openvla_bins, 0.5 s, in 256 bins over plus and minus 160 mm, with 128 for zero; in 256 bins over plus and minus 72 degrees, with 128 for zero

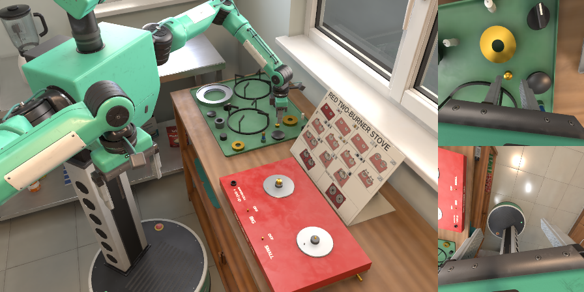R -180 86 798, 5 76 65, -73 48 -49, 110. L 263 -125 1658, 6 76 65, 0 65 -76, 34. Base. Camera 1055, -6 -76 -65

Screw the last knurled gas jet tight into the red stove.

128 128 128 128 128 128 255 125 126 131 128 121 122 78 128 128 128
